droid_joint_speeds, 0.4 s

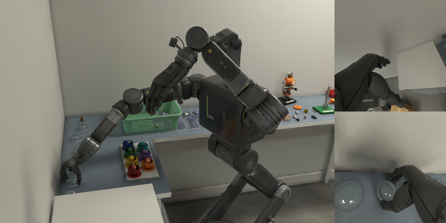R joints 88 16 -115 44 -114 68 -83, 680 -269 17, 0 -1 -100, 56 -83 1, 54, tips 15 12 124, 24 81 126, 6 80 125, -10 40 66, -22 39 59. L joints 128 37 -73 82 86 -105 45, 484 199 516, 0 0 -100, -100 0 0, 96, tips 15 12 123, 21 -106 124, 4 -106 125, -13 -107 122, -28 -104 102. Torso joints 276. Base. Camera 1013 1034 952, -49 -76 -42, -84 54 0

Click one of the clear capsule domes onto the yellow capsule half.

[0.05, 0.03, 0.00, 0.07, 0.00, 0.04, 0.01, 0.49, 0.001, 0.014, -0.001, -0.001, -0.010, -0.001, 0.000, -0.005, -0.001, 0.000, 0.000, 0.000, 0.000, 0.000, 0.000, 0.00, 0.00, 0.00, 0.00, 0.00, 0.00, 0.00, 0.00, 0.000, 0.000, 0.000, 0.000, 0.000, 0.000, 0.000, 0.000, 0.000, 0.000, 0.000, 0.000, 0.000, 0.000, 0.000, 0.000, 0.000, 0.000, 0.000]
